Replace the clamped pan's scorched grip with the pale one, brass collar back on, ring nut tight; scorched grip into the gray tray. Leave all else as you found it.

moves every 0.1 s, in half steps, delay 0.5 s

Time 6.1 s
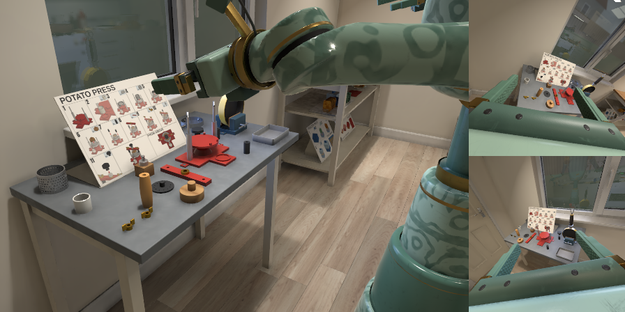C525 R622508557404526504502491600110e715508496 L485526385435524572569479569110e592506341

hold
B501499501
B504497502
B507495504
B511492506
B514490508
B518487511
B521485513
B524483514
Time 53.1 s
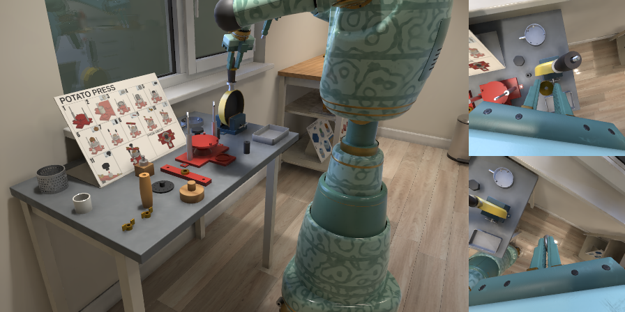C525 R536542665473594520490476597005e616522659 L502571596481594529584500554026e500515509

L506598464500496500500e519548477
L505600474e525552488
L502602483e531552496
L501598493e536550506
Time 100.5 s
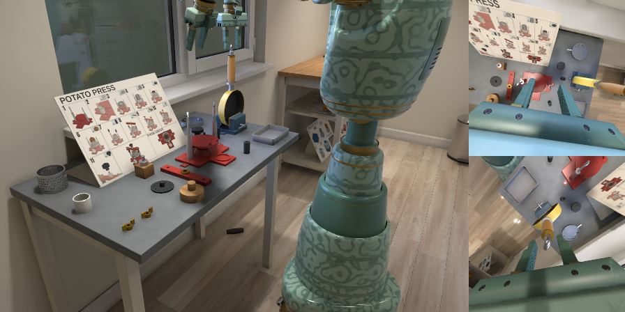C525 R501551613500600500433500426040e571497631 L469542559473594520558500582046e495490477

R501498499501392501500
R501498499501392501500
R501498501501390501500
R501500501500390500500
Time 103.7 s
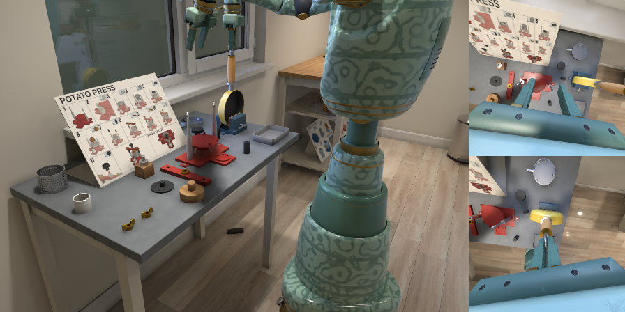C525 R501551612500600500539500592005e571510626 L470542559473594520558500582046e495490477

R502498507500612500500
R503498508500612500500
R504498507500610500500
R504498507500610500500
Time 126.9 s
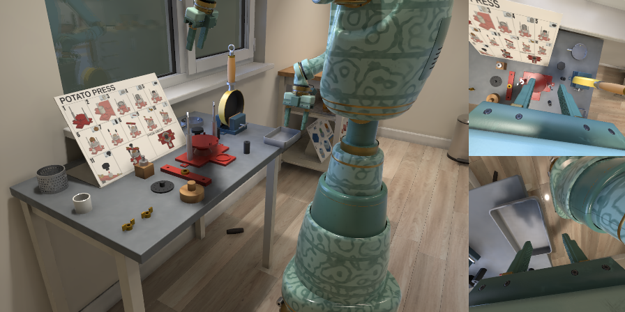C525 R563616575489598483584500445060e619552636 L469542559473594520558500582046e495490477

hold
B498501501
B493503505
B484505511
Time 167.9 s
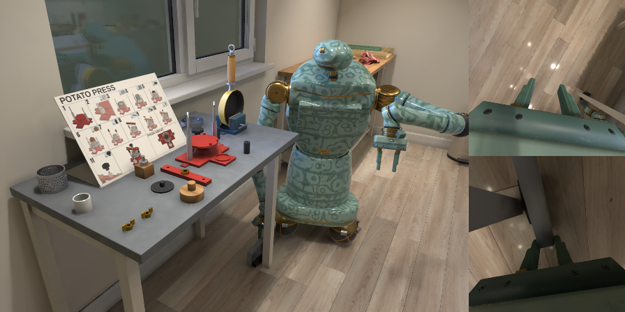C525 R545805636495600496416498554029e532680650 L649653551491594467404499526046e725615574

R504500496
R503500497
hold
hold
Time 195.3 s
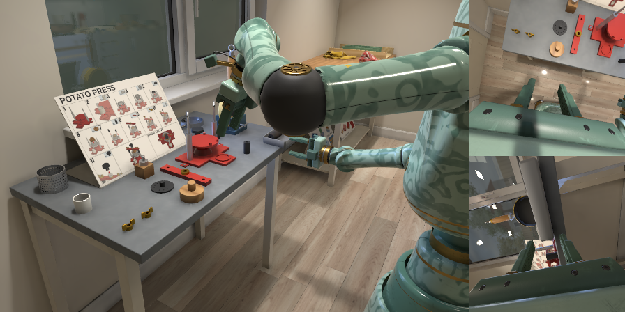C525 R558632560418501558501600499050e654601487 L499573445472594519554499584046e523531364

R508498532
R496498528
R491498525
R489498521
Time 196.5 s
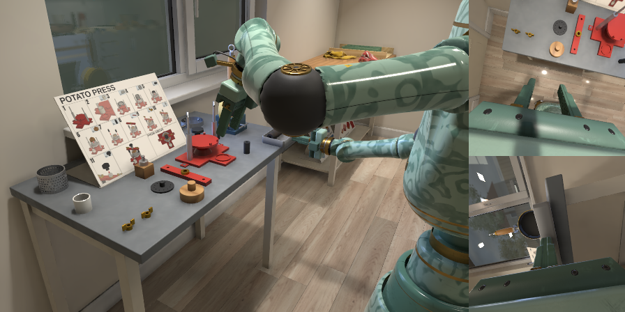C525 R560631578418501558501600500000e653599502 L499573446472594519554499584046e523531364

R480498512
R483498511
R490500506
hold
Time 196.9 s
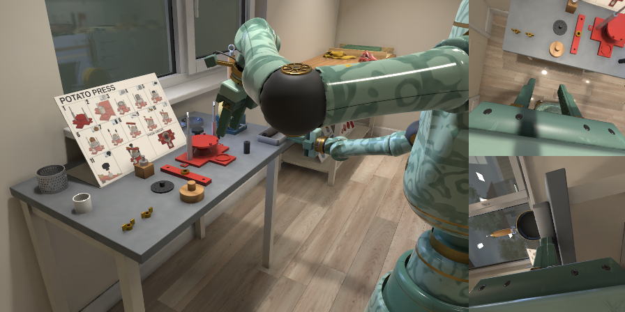C525 R555631582418501558501600500000e647598506 L499573446471594519554499584046e523531364

R500500500
hold
R504498497
R519496490
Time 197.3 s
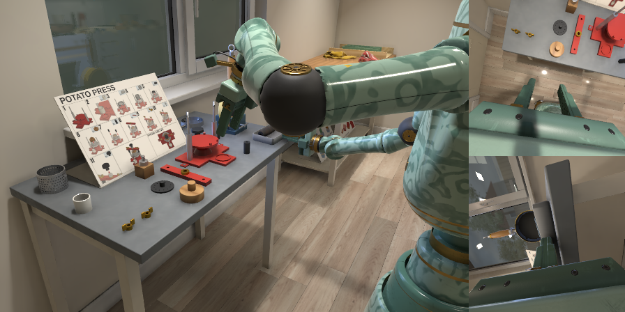C525 R552631583418501558501600500000e643596508 L499573446472594519554499584046e523531364

R537492477
R553488465
R563484459502500501540
R570478456502500501540
R573470453501500503540
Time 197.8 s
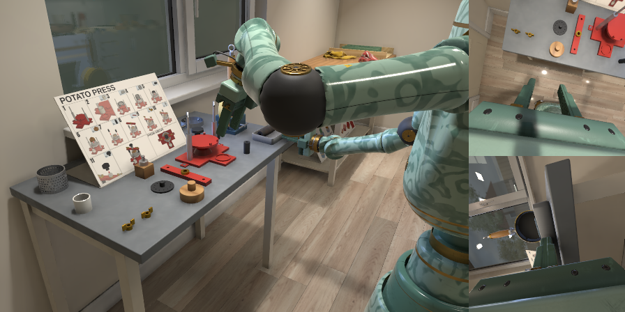C525 R553631583418501558501600499000e645597507 L499573446472594519554499584046e523531364

R574464451501500503540
R570460454
R557466463
R541476475502498501500
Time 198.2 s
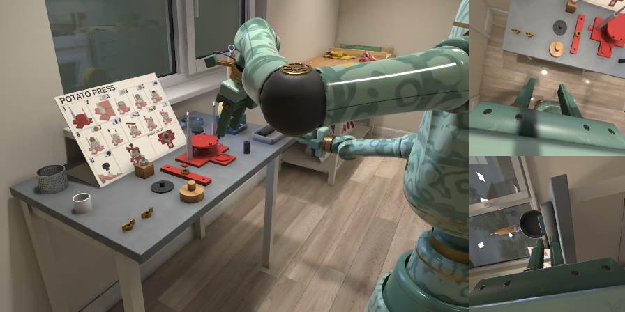C525 R568627573418502558502600499052e661600498 L499573446472594519554499584046e523531364

R520486488
R506494497
hold
hold
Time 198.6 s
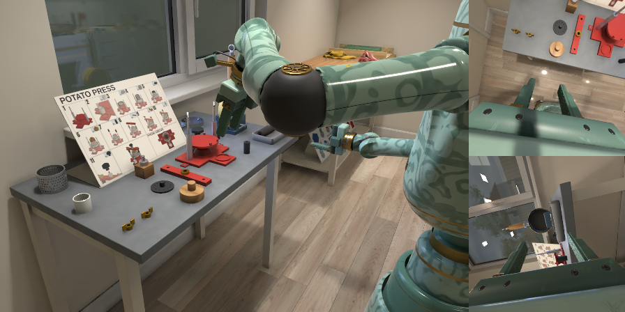C525 R582620564418501558501600499080e678599488 L499573445472594519554499584046e523531364

hold
hold
hold
hold
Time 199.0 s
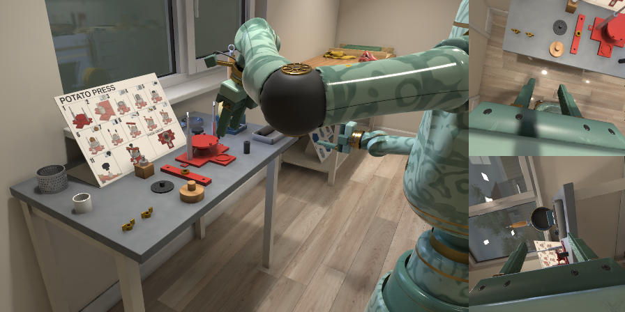C525 R583619563418501557501600500080e681598487 L499573446472594519554499584046e523531364

hold
hold
hold
hold
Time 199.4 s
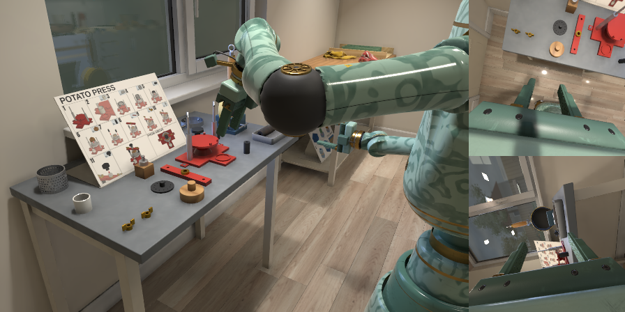C525 R583619563418501557501600500080e681598487 L499573446472594519554499584046e523531364

hold
hold
hold
hold
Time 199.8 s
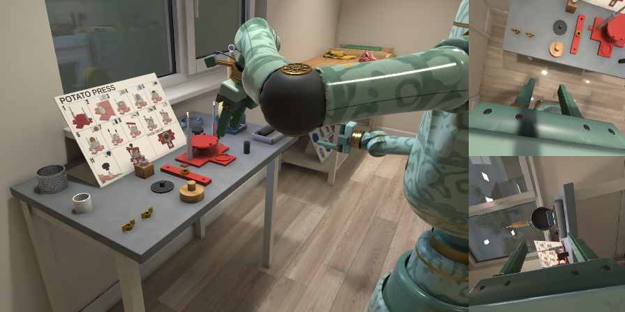C525 R583619563418501557501600500080e681598487 L499573446472594519554499584046e523531364

done
